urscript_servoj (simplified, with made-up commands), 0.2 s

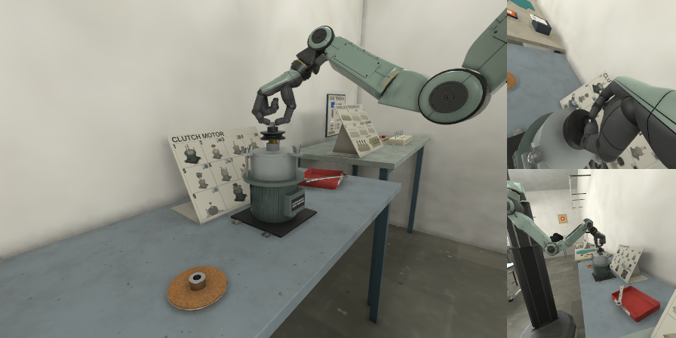R joints -66 30 95 27 -90 -34, 239 623 289, -3 10 -99, -31 95 10, 4, tips 22 37 129, 25 68 131, 8 54 77, -13 51 68. Torso joints 705. Base. Camera -434 366 337, 88 42 -24, 42 -91 -4
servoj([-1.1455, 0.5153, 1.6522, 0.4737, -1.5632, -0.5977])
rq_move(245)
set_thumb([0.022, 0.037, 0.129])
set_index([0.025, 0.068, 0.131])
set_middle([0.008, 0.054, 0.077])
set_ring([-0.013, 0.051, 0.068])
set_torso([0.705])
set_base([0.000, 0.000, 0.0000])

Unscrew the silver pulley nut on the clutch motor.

servoj([-1.0995, 0.6163, 1.4600, 0.6745, -1.6731, -0.9220])
rq_move(255)
set_thumb([0.023, 0.045, 0.126])
set_index([0.026, 0.060, 0.127])
set_base([0.000, 0.000, 0.0002])
